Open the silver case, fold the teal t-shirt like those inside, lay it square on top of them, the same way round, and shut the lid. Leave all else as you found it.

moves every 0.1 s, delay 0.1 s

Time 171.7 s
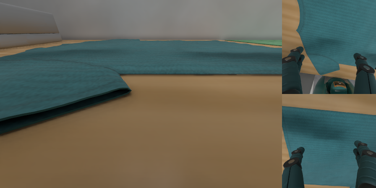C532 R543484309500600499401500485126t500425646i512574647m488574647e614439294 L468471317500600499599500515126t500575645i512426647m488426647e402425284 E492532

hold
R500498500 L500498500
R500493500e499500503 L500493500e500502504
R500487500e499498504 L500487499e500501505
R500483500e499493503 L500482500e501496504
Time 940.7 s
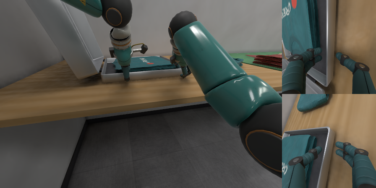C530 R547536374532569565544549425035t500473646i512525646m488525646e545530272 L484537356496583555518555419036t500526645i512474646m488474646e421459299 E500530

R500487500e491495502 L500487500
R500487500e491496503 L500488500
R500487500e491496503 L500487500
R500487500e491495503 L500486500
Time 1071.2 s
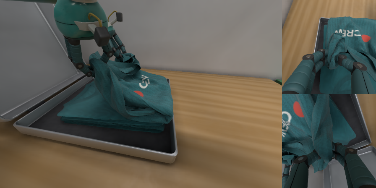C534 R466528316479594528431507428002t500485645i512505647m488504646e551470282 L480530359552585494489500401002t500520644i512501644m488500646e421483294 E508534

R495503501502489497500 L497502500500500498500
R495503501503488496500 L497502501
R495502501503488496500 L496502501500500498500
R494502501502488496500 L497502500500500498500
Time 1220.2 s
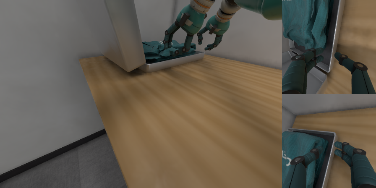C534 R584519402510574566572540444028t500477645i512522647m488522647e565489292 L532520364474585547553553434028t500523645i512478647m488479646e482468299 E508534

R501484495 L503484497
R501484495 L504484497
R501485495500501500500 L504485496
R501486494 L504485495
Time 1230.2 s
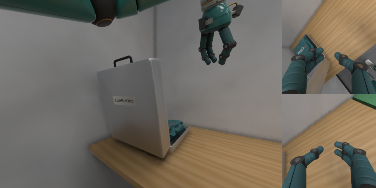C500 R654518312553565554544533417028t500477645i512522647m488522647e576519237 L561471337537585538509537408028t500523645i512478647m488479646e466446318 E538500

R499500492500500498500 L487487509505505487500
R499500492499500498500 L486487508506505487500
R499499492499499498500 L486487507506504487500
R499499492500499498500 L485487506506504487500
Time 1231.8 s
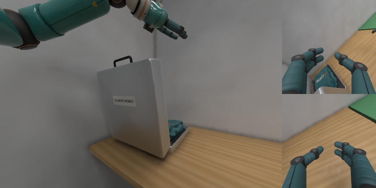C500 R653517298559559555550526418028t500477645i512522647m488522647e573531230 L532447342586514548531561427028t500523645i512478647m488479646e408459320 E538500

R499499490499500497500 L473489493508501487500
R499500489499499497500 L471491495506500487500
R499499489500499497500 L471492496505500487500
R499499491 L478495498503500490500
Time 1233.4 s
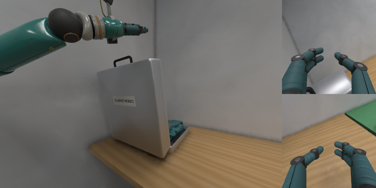C500 R651516283564553556555519419028t500477645i512522647m488522647e572540222 L495443350576468556564538434028t500523645i512478647m488479646e386499309 E538500

R500499492500500497500 L478507518494497493500e509542495
R499501493 L479509518495497493500e510538494
R499501493499499499500 L480509517495497494500e509533493
R499498494500499498500 L480507515495497494500e508528492
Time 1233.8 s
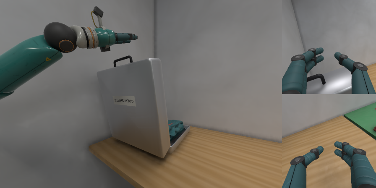C500 R651516281565551556556517419028t500477645i512522647m488522647e571542220 L486445356571465561570527434028t500523645i512478647m488479646e389515306 E538500

R500499494500500498500 L480507514495497495500e506523492
R499501494 L481509514496497495500e502518491
R500501495499500499500 L482508513496497495500e499512492
R500499495 L483506512496497496500e498509492
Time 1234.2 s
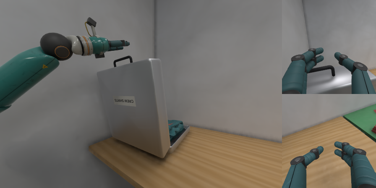C500 R651516278566550556557515419028t500477645i512522647m488522647e571543218 L477449363565464567575516435028t500523645i512478647m488479646e390522302 E538500

R499500496500499499500 L485507511496498496500e498508493
R499498496 L485506510497498496500e498508493
R500502496500500499500 L486508510497498497500e499508493
R500498497 L489503506498498497500e499505495
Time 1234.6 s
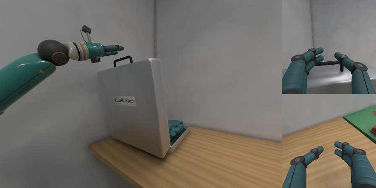C500 R650516276566550556558514420028t500477645i512522647m488522647e571544217 L471451367562464570577509437028t500523645i512478647m488479646e389526299 E538500

L495502503e500503497
Le500501500
L500499500
hold
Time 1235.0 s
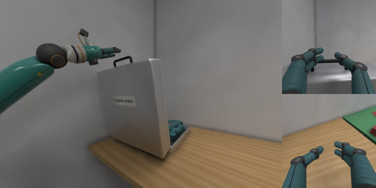C500 R650516276567549556558514420028t500477645i512522647m488522647e571545216 L469452368560464571578507438028t500523645i512478647m488479646e389526298 E538500

hold
hold
R501500500
hold
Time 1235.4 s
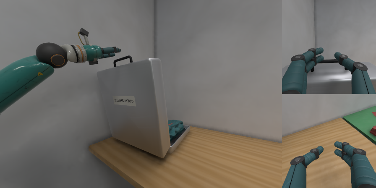C500 R651515276567549556558514420028t500477645i512522647m488522647e571545217 L469452368560464571578507438028t500523645i512478647m488479646e389526298 E538500

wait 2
Lt500503501i500497501m500496501
Lt500522504i500479504m500478504
Lt500551498i500453499m500452499
Lt500566485i500433486m500432486
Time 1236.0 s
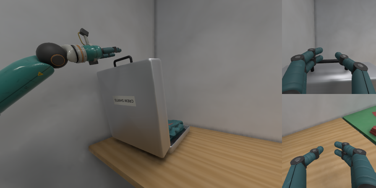C500 R651515276567549556558514420028t500477645i512522647m488522647e571544217 L469452368560464571578507438051t500535648i512466650m488467649e389526298 E538500

Lt500555478i500442480m500442480
Lt500533481i500462481m500464482
Lt500515489m500483489
hold
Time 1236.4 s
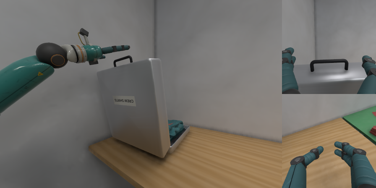C500 R651515276567549556558514420028t500477645i512522647m488522647e571544217 L469452368560464571578507438126t500595632i512399631m488400631e389526298 E538500

Li500498498
Lt500502497
Lt500496503i500506503m500506503
L502501502t500495504
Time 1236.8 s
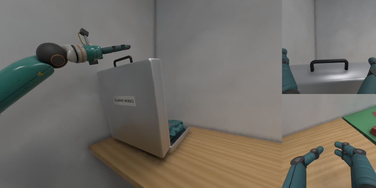C500 R651515276567549556558514420028t500477645i512522647m488522647e571544217 L469452368560464571578507438126t500601626i512398629m488397629e389526298 E538500

L504502503
L504503504t500496504i500505503m500505503
L504503504499500501500t500497503i500504502m500504502
L504502503t500499501i500501500m500501500
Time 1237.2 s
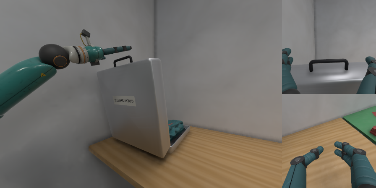C500 R651515276567549556558514420028t500477645i512522647m488522647e571544217 L470453370560464571578507438126t500596631i512406633m488405633e390526299 E538500

L503502503t500496503i500504503m500505503e506503502
L503503504t500499501i500501500m500501500e508506502
L504503504t500497502i500504502m500504502e507505502
L504504504t500500501i500499499m500499499e506504502
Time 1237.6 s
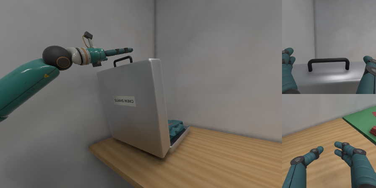C500 R651516276567549556558514420028t500477645i512522647m488522647e571545217 L472454371560465572578507438126t500593633i512409635m488409635e393528300 E538500

L503502503e506503502
L504503503499500501500i500498499m500498499e506503502
L504503504e506503502
L503503504t500500499e504502502
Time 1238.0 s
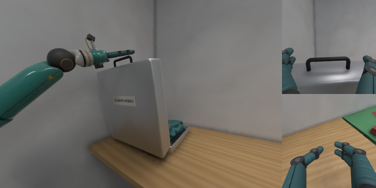C500 R651515276567549556558514420028t500477645i512522647m488522647e571544216 L474455373561466572578507438126t500593634i512408635m488409635e395530301 E538500

L503504504
L503502503
L503501503500500500500
L503503504
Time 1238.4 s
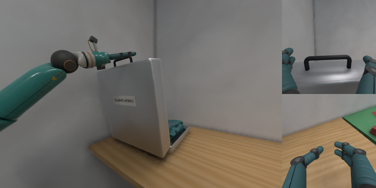C500 R651515276567549556558514420028t500477645i512522647m488522647e571544217 L475456374561466572578507438126t500593633i512408634m488408635e397530302 E538500

L503504504
L503504504
L503504504
L503504503
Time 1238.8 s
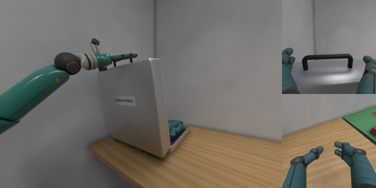C500 R651515276567549556558514420028t500477645i512522647m488522647e571544217 L476458376561466572578507438126t500593633i512408635m488408635e398531302 E538500

L503504503
L502503504e506504500
L501502503
hold
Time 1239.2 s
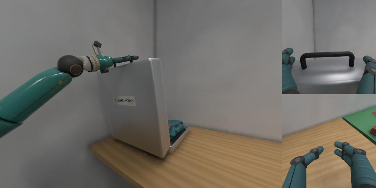C500 R651515276567549556558514420028t500477645i512522647m488522647e571544217 L477460378561466572578507438126t500593633i512408634m488408635e400532302 E538500

hold
hold
L501500500t500498502i500503503m500503503
Lt500489508i500512508m500512508
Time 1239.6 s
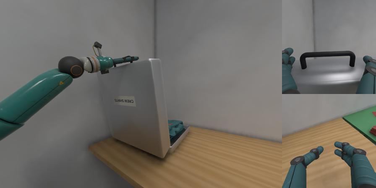C500 R651516276567549556558514420028t500477645i512522647m488522647e571545216 L477460378561466572578507438126t500593633i512408635m488408635e400532302 E538500

L501500501t500489508i500512508m500512508
L501500502t500488508i500513508m500512508
Lt500489506i500511506m500510506
Lt500490504i500510504m500510504
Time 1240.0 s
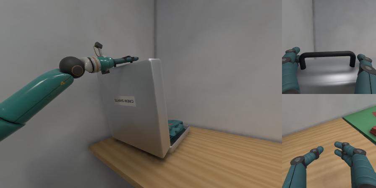C500 R651516276567549556558514420028t500477645i512522647m488522647e571545216 L478460378561466572578507438126t500578644i512424645m488422644e400532303 E538500

Lt500491502i500510502m500499499
R500500500 Lt500494501
R500500500 Lt500496501i500506501
Lt500496500i500504500m500497499
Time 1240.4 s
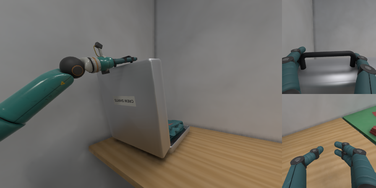C500 R651516276567549556558514420028t500477645i512522647m488522647e571545217 L478460378561466572578507438126t500570645i512433647m488420643e400532303 E538500

L500500500t500496502i500505501m500502501
Lt500483505i500515503m500513505
Lt500469505i500525503m500524507
Lt500464504i500528503m500525507
Lt500463502i500530502m500527508
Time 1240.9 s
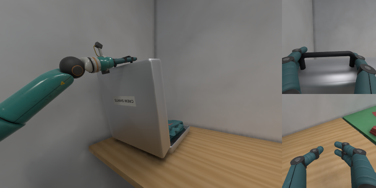C500 R650516276567549556558514420028t500477645i512522647m488522647e571545217 L478460378561466572578507438118t500567647i512438647m488425645e400532303 E538500

Lt500462500i500528501
hold
Lt500463501i500526502m500527508
hold
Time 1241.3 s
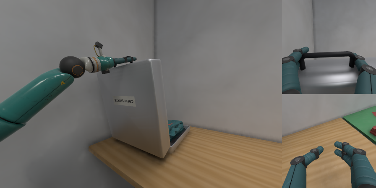C500 R650516276567549556558514420028t500477645i512522647m488522647e571545217 L478460378560466572578508438116t500566646i512441647m488424645e401532303 E538500

Lt500468502i500522502m500525507
Lt500471503i500519502m500522507
Lt500473503i500517502m500520507
Lt500475503i500516502m500519506
Lt500476503i500515502m500518506
L500501502t500464502i500524502m500527507
L502500504498501500500t500463502i500525502
L504499507t500465502i500523502m500525507
L506497510497501501500t500469503i500520502m500522507
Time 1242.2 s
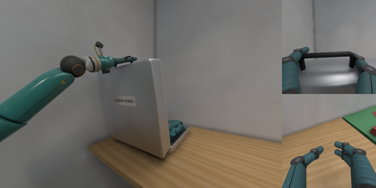C500 R650516276567549556558514420028t500477645i512522647m488522647e571545217 L479459379561467573578508438116t500566646i512441647m488425645e401531304 E538500

L507497511497501501500t500472503i500518502m500519506
L508497512496501502500t500474503i500516502m500517506
L509496514496501502500t500476503i500515502m500516506
L510496515496501502500t500477503i500514502
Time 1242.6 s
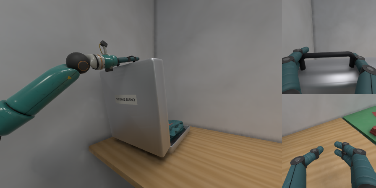C500 R650516276567549556558514420028t500477645i512522647m488522647e571545217 L483457384562473574578508438117t500566646i512440647m488423644e403526309 E538500

L511496516496501502500t500478503m500516505
L511496516495501502500t500466502i500522502m500525507
L512496517495501502500t500463502i500525502m500527508
L512497518495501502500t500466502i500524502m500524507
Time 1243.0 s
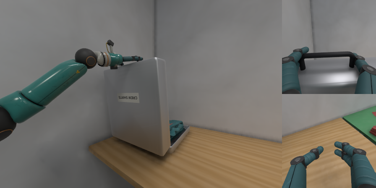C500 R650516276567549556558514420028t500477645i512522647m488522647e571545217 L487455390563479575578508437116t500566646i512441647m488424644e406519315 E538500

L513497519495501502500t500470503i500520503m500521507
L513497519495501502500t500473503i500518502m500519506
L513498519494501503500t500475503i500516502m500517506
L513498520494501503500t500476503i500515502m500516506
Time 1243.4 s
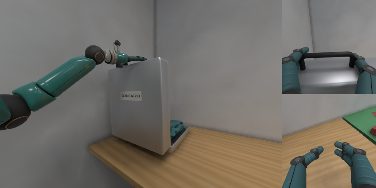C500 R650516276567549556558514420028t500477645i512522647m488522647e571545217 L493454398564488576577508437117t500566646i512440647m488424644e410512320 E538500

L514499520495501502500t500477503i500514502m500515505
L514499520495500502500t500478503
L513500520494500503500t500467502i500522502m500523507
L513501520494501503500t500463502i500525502m500526508
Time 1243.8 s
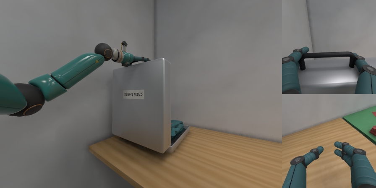C500 R650516276567549556558514420028t500477645i512522647m488522647e571545217 L499453405564495577577507437117t500566646i512440647m488424644e416504324 E538500

L513501520495501502500t500468503i500522502m500522507
L513502520495500502500t500472503i500519503m500520507
L513503519494500502500t500474503i500516502m500517506
L512503518494501502500t500476503i500515502m500516505
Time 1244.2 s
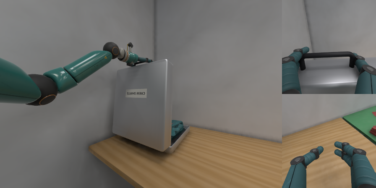C500 R650516276567549556558514420028t500477645i512522647m488522647e571545217 L505453414564504577577507436117t500566646i512440647m488424645e424497328 E538500

L512504518495501502500i500515502m500515505
L511504517495500502500t500465502i500523502m500523507
L510505516495500502500t500469503i500520502m500520507
L510505515495500501500t500472503i500518502m500518506
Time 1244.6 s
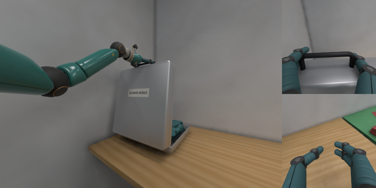C500 R650516276567549556558514420028t500477645i512522647m488522647e571545217 L510454420563510577576507436116t500566646i512441647m488424644e431491330 E538500

L509505514496501501500t500475503i500517502m500517506
L508505513496501501500t500470503i500520503m500520507
L507506512496500501500t500464502i500524502m500524507
L506506511496500500500t500463502i500525502m500525507
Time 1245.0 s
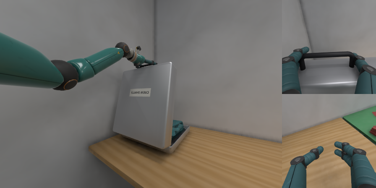C500 R650516276567549556558514420028t500477645i512522647m488522647e571545217 L513454425563516576576507435117t500566646i512441647m488423644e438487331 E538500

L505505509497500500500
Lt500465502i500523502m500523507
Lt500469502i500520502m500520506
L499504502t500472503i500518502m500517506
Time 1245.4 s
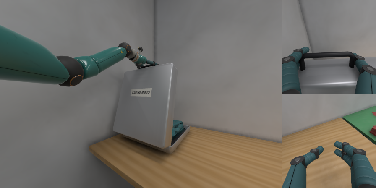C500 R650516276567549556558514420028t500477645i512522647m488522647e571545217 L515455427563517576576507435117t500566646i512441647m488424644e441485331 E538500

Lt500475503i500516502m500516505
Lt500477503i500514502m500514505
L498504501498500499500t500478503m500513505
L497504500t500479503i500513502m500512505 B501500500
L496504500t500480503 B502500499
L496504500t500469503i500522502m500521507 B503500499
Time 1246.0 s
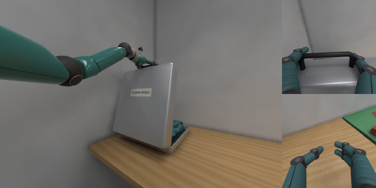C500 R650516276567549556558514420028t500477645i512522647m488522647e571545217 L514455426563518576576506435117t500566646i512440647m488422644e440485331 E538500

L495504499t500464502i500526502m500525508 B504501499
L494504498t500463502m500526508 B505501499
L493504497i500526502 B506501498
L492504497i500525502m500525507 B506501498
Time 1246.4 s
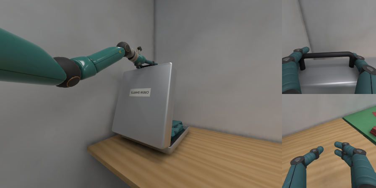C500 R650516276567549556558514420028t500477645i512522647m488522647e571545217 L513455424563518576576507436116t500565646i512441647m488423644e438486331 E538500

L491504496499500498500 B507501497
L490504495499499498500e491509500 B508501497
L490504495t500466502i500522502m500521507e491509499 B509501497
L489504494t500470502i500518502m500518506 B509501497
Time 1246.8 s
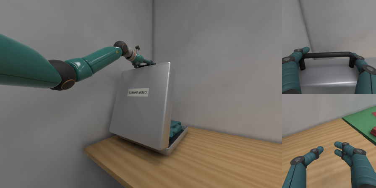C500 R650516276567549556558514420028t500477645i512522647m488522647e571545217 L509455422562517577577507436115t500565646i512442647m488424644e434488330 E538500

L488503493t500473503i500516502m500515506 B510501497
L487503492498499499500t500470502i500519502m500520506 B511502496
L487503492t500464502i500523502m500524507 B512502496
L487503492t500463502i500524502m500525508 B512502496
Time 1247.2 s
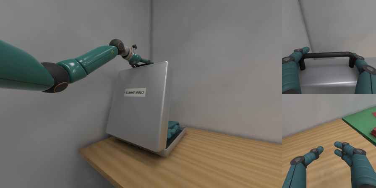C500 R650516276567549556558514420028t500477645i512522647m488522647e570545216 L504455417561518577578507437115t500565646i512442647m488423644e427490329 E538500

L486503491499499498500m500525507 B512502496
L484503490 B513502496
L483503490498499498500 B514502495
L483503490 B515502495
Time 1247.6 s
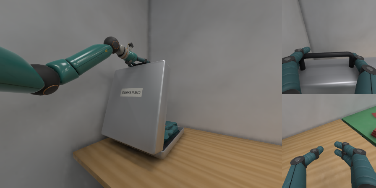C500 R650516276567549557558514420028t500477645i512522647m488522647e570545216 L498455412560518578579507439114t500565646i512443647m488423644e420492327 E538500

L483503489498499498500t500466502i500519502m500521507 B515502495
L483503489m500522507 B515502495
L482503488498499498500 B516502495
L482503488t500464501i500521501m500525507e483506494 B516502495
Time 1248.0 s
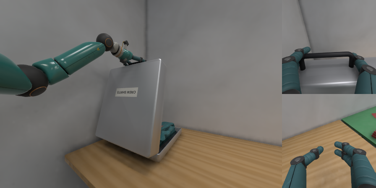C500 R650516276567549557558514420028t500477645i512522647m488522647e570545216 L492455407559518579579507440115t500565646i512444647m488423644e412493325 E538500

L482503488498499498500 B516503494
L482502487 B516503494
L481502486498499498500 B517502494
L481502487t500466502i500516502m500524507 B517502495
